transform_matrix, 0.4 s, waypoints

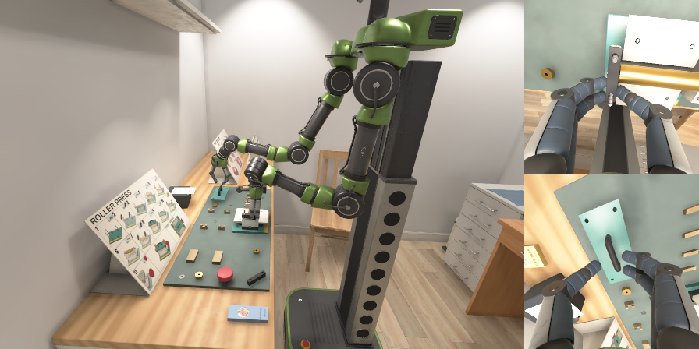R 643 -274 949, 0 0 -100, -97 24 0, 30, tips 0 -24 145, 12 23 146, -12 23 147. L 426 62 949, 1 6 -100, 0 -100 -6, 9, tips 0 13 144, 12 -13 146, -12 -13 146. Base. Camera 378 1008 1510, 2 -93 -37, -100 -4 3
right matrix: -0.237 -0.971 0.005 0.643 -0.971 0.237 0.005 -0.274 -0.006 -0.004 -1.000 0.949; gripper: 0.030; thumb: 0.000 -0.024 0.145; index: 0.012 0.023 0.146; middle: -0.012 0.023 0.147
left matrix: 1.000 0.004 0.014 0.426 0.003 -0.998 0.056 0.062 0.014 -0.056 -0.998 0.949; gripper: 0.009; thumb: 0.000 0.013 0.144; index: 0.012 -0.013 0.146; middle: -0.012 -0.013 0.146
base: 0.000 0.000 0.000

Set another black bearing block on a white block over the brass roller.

right thumb: 0.000 -0.023 0.145
left matrix: 1.000 0.003 0.014 0.426 0.002 -0.998 0.057 0.061 0.015 -0.056 -0.998 0.942; gripper: 0.000; thumb: 0.000 0.002 0.140; index: 0.012 -0.003 0.142; middle: -0.012 -0.004 0.142
